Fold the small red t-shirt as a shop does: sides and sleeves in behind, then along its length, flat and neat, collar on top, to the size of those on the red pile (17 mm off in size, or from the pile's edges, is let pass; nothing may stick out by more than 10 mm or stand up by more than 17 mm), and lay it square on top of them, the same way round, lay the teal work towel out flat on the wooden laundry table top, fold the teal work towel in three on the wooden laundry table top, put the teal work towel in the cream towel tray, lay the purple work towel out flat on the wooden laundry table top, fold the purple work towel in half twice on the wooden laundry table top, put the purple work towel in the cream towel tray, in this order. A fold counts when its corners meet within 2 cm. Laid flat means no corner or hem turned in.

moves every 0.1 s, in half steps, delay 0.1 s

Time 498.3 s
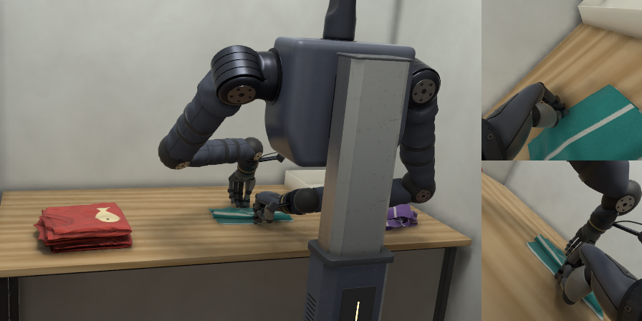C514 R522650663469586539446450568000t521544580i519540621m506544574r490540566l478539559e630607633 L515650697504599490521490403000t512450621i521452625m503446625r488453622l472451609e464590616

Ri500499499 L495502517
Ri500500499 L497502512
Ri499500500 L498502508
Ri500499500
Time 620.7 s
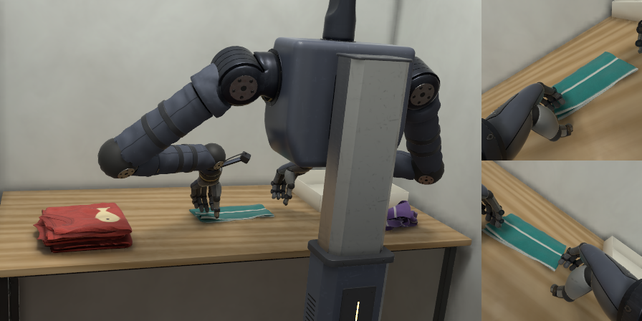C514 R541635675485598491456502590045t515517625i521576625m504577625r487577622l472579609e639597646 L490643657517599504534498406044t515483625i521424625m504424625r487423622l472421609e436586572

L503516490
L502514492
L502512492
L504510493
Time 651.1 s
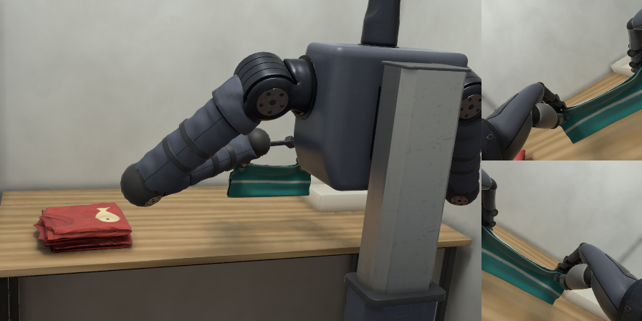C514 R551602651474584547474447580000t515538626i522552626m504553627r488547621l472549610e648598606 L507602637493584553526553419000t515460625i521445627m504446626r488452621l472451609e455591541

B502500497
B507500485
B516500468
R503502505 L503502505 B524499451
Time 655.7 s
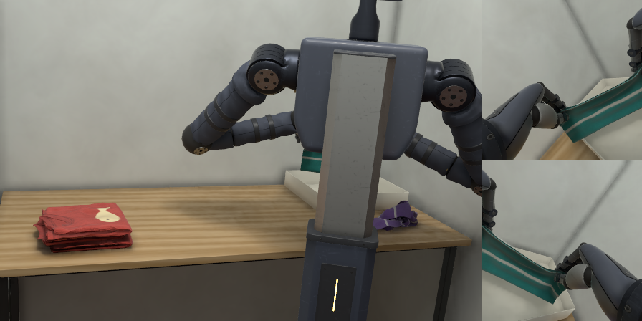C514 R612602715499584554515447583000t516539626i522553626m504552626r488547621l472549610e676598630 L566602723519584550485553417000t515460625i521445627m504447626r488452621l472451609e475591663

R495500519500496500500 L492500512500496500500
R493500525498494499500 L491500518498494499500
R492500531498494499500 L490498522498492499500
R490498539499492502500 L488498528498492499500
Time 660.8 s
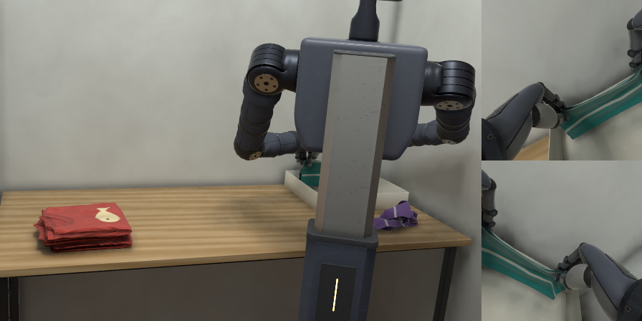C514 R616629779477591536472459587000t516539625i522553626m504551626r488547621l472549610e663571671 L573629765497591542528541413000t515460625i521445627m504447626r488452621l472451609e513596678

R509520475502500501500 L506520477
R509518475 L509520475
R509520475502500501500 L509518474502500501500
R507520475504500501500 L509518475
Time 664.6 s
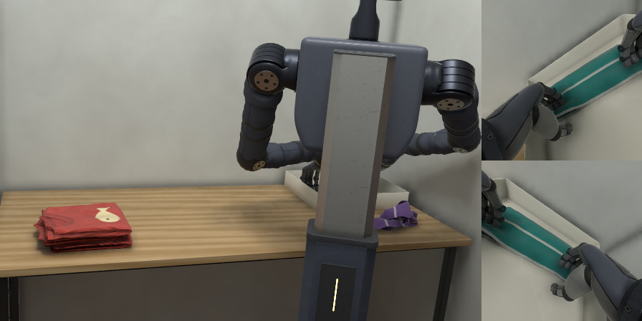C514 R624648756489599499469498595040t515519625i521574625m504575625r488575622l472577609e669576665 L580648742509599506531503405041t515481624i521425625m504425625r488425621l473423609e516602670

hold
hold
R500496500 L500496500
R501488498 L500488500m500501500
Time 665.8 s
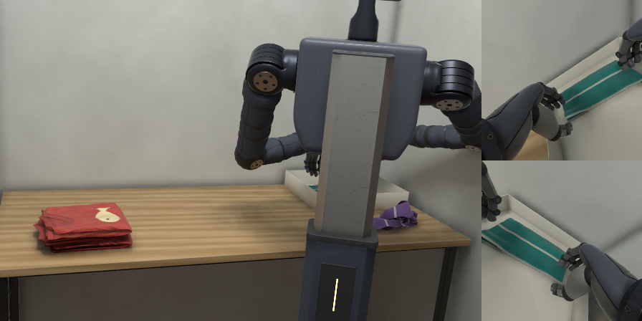C514 R625637753488599504469493595040t515519625i521574625m504575625r488575622l472577609e677573661 L582634738507599512531509405040t515481624i521425625m504426625r488425621l473423609e515602671

hold
hold
hold
R502498499
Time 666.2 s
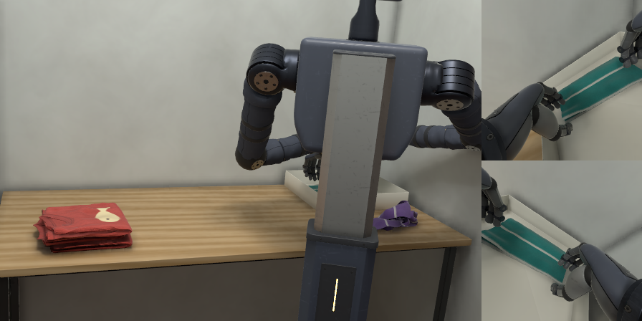C514 R624637753488599504469493595040t515519625i521574625m504575625r488575622l472577609e677573661 L581636739508599510531507405040t515481624i521425625m504426625r488425621l473423609e515602671

R502488501e500488500 L500490500e498488501
R502470501e500470500 L500472500e498470501
R502456501e500458500 L502458501e498458501
R502456499e500456500 L502456499e500456500
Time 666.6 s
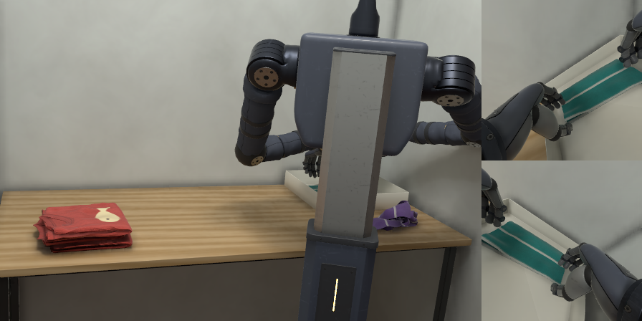C514 R624632753488599504469493595040t515519625i521574625m504575625r488575622l472577609e677570661 L581632739508599510531507405040t515481624i521425625m504426625r488425621l473423609e515599671

R502462501e500458500 L502462499e501458498
R504474501e498472499 L502474501e501470498
Re500490500
hold
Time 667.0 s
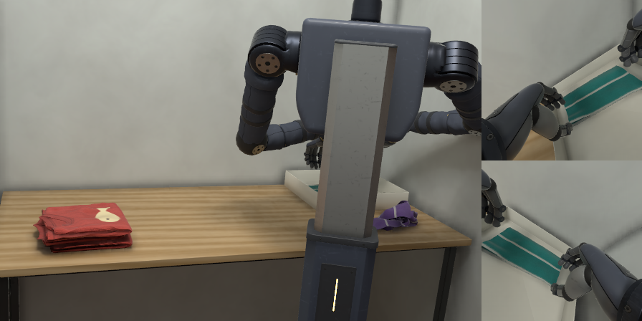C514 R625625753488599504469493595040t515519625i521574625m504575625r488575622l472577609e677561661 L581625739508599510531507405040t515481624i521425625m504426625r488425621l473423609e515590671

hold
hold
hold
L502500501 B498500503
B488500514
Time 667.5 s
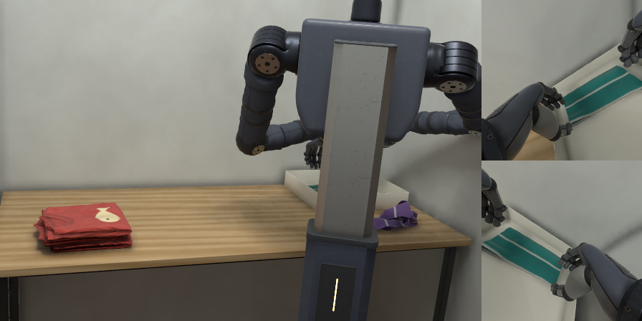C514 R624625753488599504469493595040t515519625i521574625m504575625r488575622l472577609e677562661 L581625739508599510531507405040t515481624i521425625m504426625r488425621l473423609e515590671

B474499532
R493496494 L496496493 B460498550
L491492489 B450497561
R491492489 B446497565
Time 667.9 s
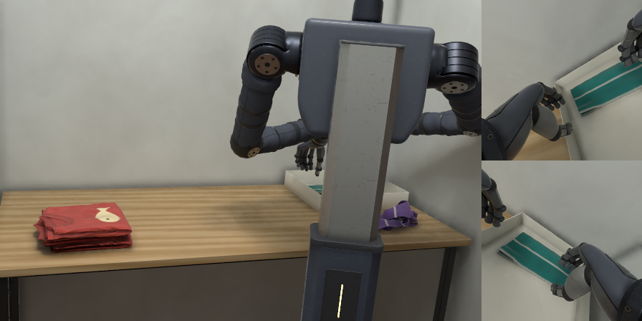C514 R606626746487599502459493591040t515519625i521574625m504575625r488575622l472577609e666562659 L565626728506599510541507409040t515481624i521425625m504426625r488425621l473423609e504590647

L498496493 B447497563
B454497555
B465498542
R503504505 L504502507 B479499523
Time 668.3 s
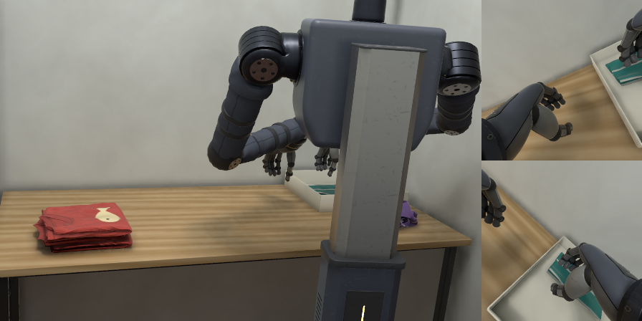C514 R577625727488599501444493582040t515519625i521574625m504575625r488575622l472577609e652562654 L539625701505599512557508418040t515481624i521425625m504426625r488425621l473423609e494591615

R503502505 B489499509
R505504505 L504502507 B485499512
B471499527
R498496493 L498496493 B457498539
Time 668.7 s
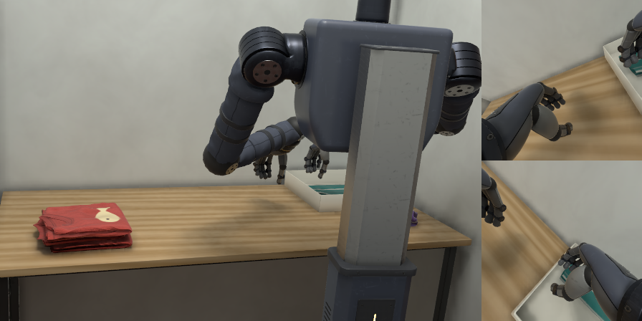C514 R571626723488599499441493580040t515519625i521574625m504575625r488575622l472577609e651562651 L535626695504599512560507420040t515481624i521425625m504426625r488425621l473423609e494590609

B451498545
B453498542
L505496491 B462498533
B478499519
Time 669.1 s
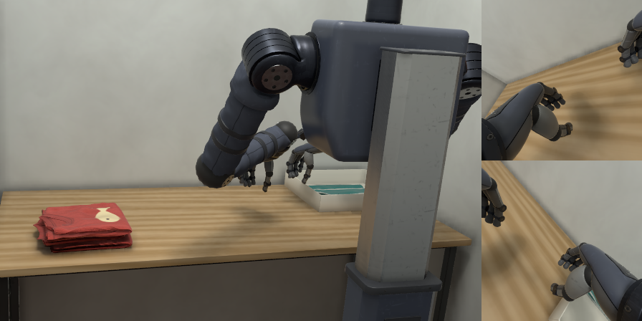C514 R554625700488599498431493572040t515519625i521574625m504575625r488575622l472577609e643562641 L521625669503599513569508428040t515481624i521425625m504426625r488425621l473423609e492591579

R503514519 L503512519
hold
hold
hold
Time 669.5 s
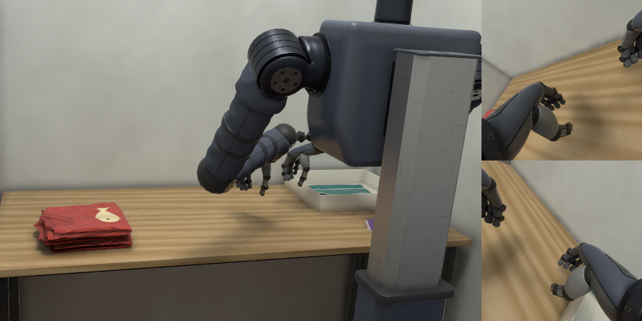C514 R552627697488599497429493570040t515519625i521574625m504575625r488575622l472577609e641562638 L520626664502599512571507430040t515481624i521425625m504426625r488425621l473423609e493591572

hold
hold
hold
hold
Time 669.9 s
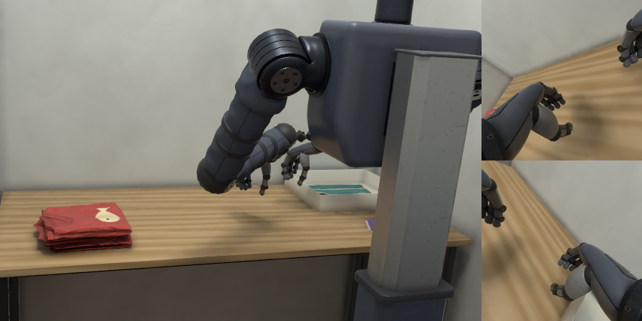C514 R551625695488599498429493570040t515519625i521574625m504575625r488575622l472577609e641562638 L519625662502599513572508431040t515481624i521425625m504426625r488425621l473423609e492591571

hold
hold
R503498497500502500500t500498500i500502500m500502500r500502500l500502500
R505500497500504500500 L498500499500502500500
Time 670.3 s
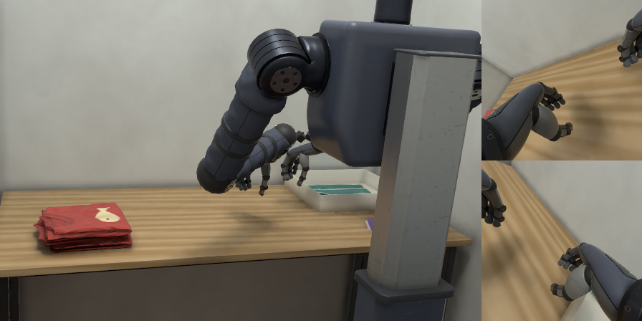C514 R551625695488599498429493570040t515519625i521574625m504575625r488575622l472577609e641562638 L519625663502599513572507431040t515481624i521425625m504426625r488425621l473423609e492591571

R511500497500508500500t500499500i500502500 L494500498500504500500
R516498494502510501500 L493498494500506500500
R522496489502514501500 L492496492500508500500
R525496486502520499500 L489494489502508501500
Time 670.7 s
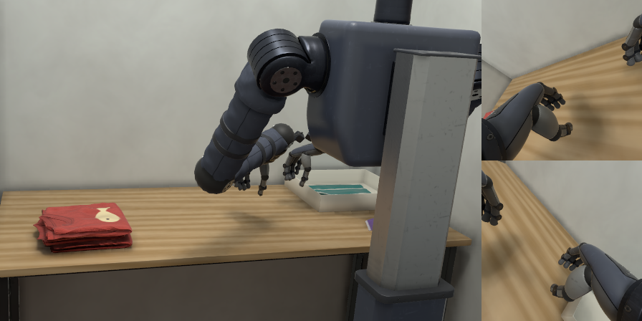C514 R553625695487599499432492573044t515517625i521576625m504577625r488577622l472579609e644562637 L518625662502599513570507429040t515481624i521425625m504426625r488425621l473423609e491591570

R531496484502524499500 L486494490501510502500
R534496482502526501500 L484496489499512502500
R538498481502528501500 L483494487500514500500
R539498479502528499500 L483494487502514501500
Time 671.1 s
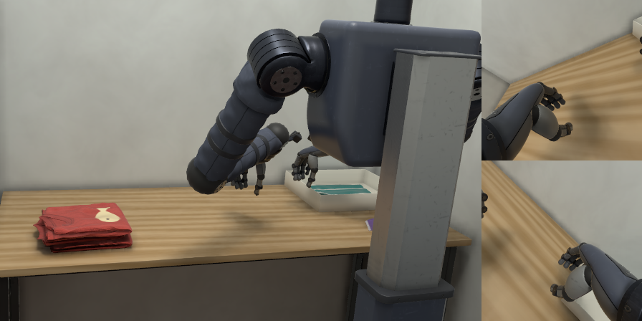C514 R560624691488599503446491584044t515517625i521576625m504577625r488577622l472579609e650565634 L516624660502599513564508424040t515481624i521425625m504426625r488425621l473423609e486590567

R539498479502530499500 L483494487502514501500
R536498481502530499500 L483494487502514501500
R536500481502528499500 L481494487500514500500
R536500481502528499500e519508484 L481494487499514502500
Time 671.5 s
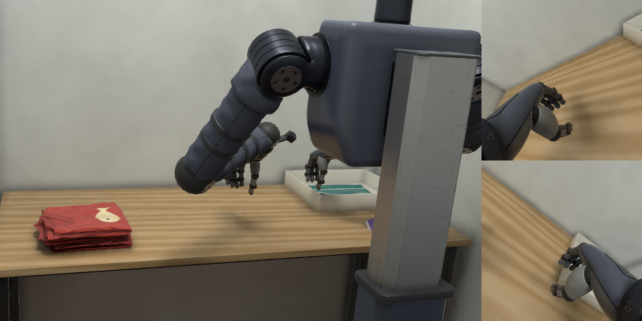C514 R569624687489599508468489594044t515517625i521576625m504577625r488577622l472579609e657570628 L511623657503599514554510417040t515481624i521425625m504426625r488425621l473423609e478588561

R537500479502530499500e516508486 L483494487501514502500
R537500479502530499500 L483494487502514501500
R535502478501528498500 L483494487500514500500
R533502478501528496500 L483494487500514500500
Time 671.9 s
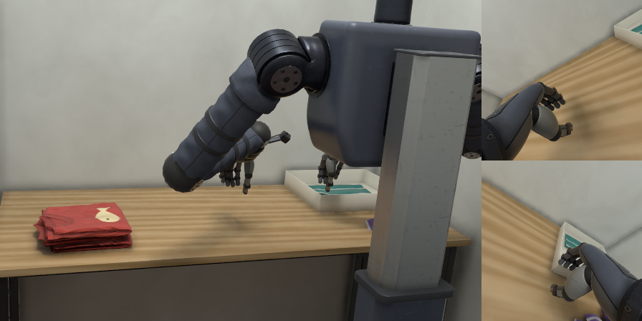C514 R576624683492599512487487598044t515517625i521576625m504577625r488577622l472579609e660571625 L508622654503599514546511412040t515481624i521425625m504426625r488425621l473423609e473587558

R532504480501528496500 L483494487502514501500
R532506480501528496500 L483494487502514501500
R533506478501530496500 L483494487499512502500
R533506478501530496500 L483494487499512502500
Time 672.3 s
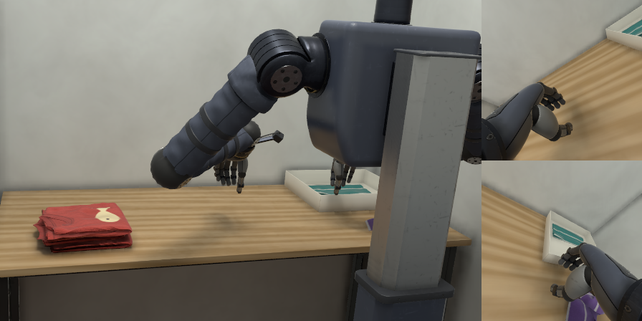C514 R584625679496599514508487599044t515517625i521576625m504577625r488577622l472579609e661574622 L504620652505599514537512408040t515481624i521425625m504426625r488425621l473423609e468584554

R533506478499528496500 L483494487502514501500e470476481
R533508478499528496500 L483494487502514501500
R533510478501530496500e496510493 L481494487502514501500
R533510478501530496500 L483494487502514501500
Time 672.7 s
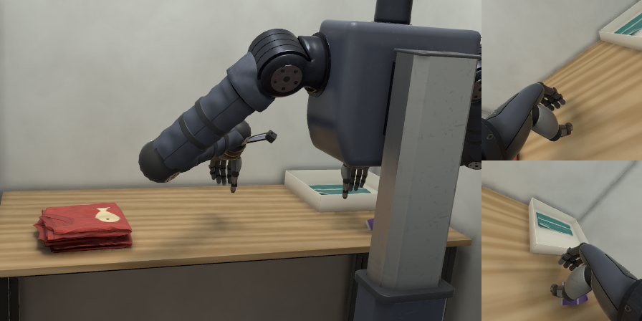C514 R591626674502599514529486595044t515517625i521576625m504577625r488577622l472579609e661577619 L501619649505599514527513405040t515481624i521425625m504426625r488425621l473423609e462579550

R535510478501528496500 L483494487499514502500
R535512478501528496500 L483494487499514502500
R535516478499528498500 L482494489500514500500
R535520478498528499500 L482494489502512501500
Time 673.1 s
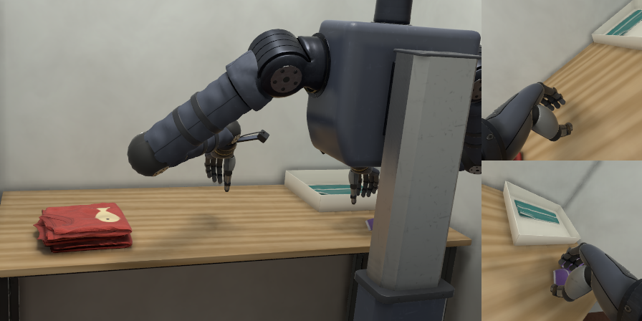C514 R600629669508599514550484585044t515517625i521576625m504577625r488577622l472579609e661580615 L496618646505599514516513402040t515481624i521425625m504426625r488425621l473423609e455574545

R532522480500526500500 L484494489502510501500
R529522483500522500500 L488496491500510500500
R524518488500516500500 L491496494500508500500
R518516488501512498500 L491498494500506500500
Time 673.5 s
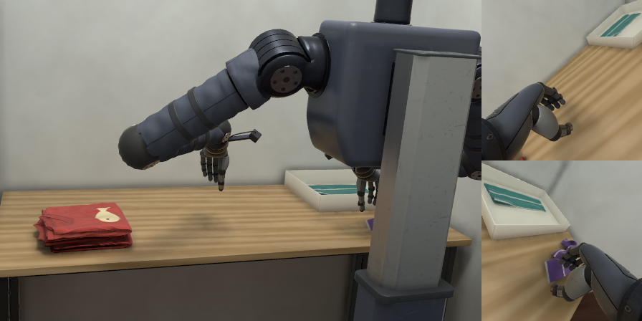C514 R606633665510599512564484575044t515517625i521576625m504577625r488577622l472579609e661582612 L494617644506599514508514401040t515481624i521425625m504426625r488425621l473423609e453571542

R512510493501510498500 L495500495500506500500
R505506495 L497500497
R502502499
hold
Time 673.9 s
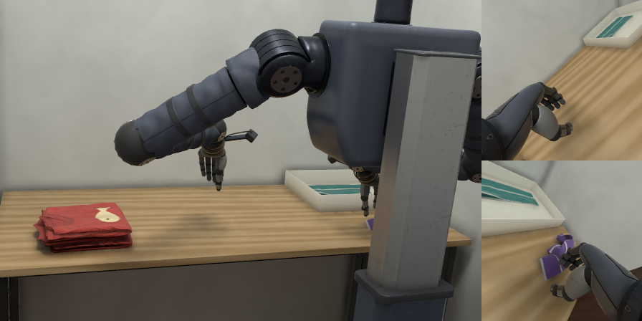C514 R609635663511599512569484571044t515517625i521576625m504577625r488577622l472579609e661584611 L492617643507599514504514401040t515481624i521425625m504426625r488425621l473423609e451569541

hold
R503502503499506502500t500503500i500499500m500499500r500496500l500497500
R507506506499510504500t500507499i500497500m500498500e496498505
R510512509496516505500t500502500i500499500m500499500
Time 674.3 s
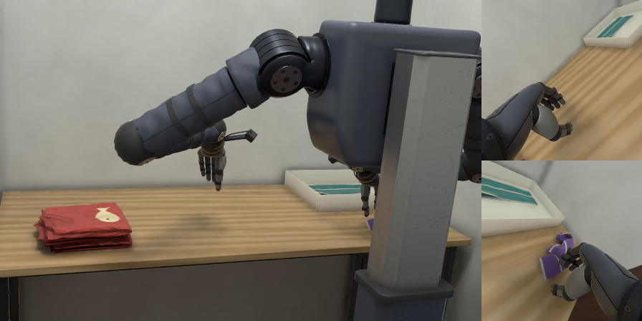C514 R610636664510599511572485568040t515520624i521575625m504576625r488574622l472576609e661584611 L492617643507599514505514401040t515481624i521425625m504426625r488425621l473423609e451569541

R515514514496522505500t500506499i500497500m500498500
R515518514496526505500t500499500m500498500
R515520512498526506500t500504500
R514520510498524508500t500497500
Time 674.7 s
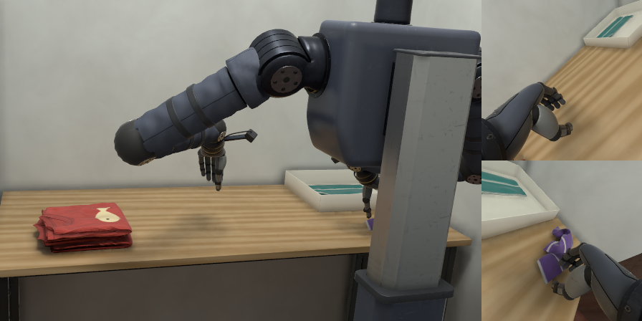C514 R612639666508599507582489556035t515523624i521573625m504574625r488573622l472576609e659585611 L492617643507599514505514401040t515481624i521425625m504426625r488425621l473423609e451569541

R513520512496524507500
R511520511498524508500i500501500
R510522509500524508500
R509518505500518506500
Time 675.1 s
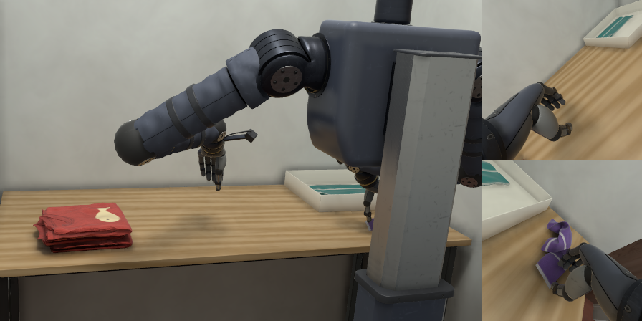C514 R615644668503600504591495541037t515521624i521573625m504573625r488573622l472576609e656587610 L492617643507599514505514401040t515481624i521425625m504426625r488425621l473423609e451569541

R506514502499512504500
R504512501499506502500
R502514501
R500514500
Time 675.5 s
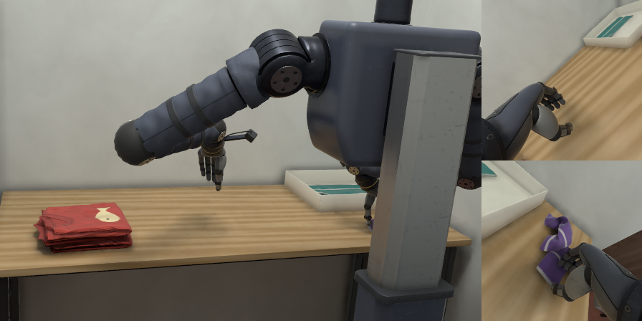C514 R616647669501600504594498533037t515521624i521573625m504573625r488573622l472576609e654588609 L492617643507599514505514401040t515481624i521425625m504426625r488425621l473423609e451569541

R500512500
R500510500
R500508500
hold
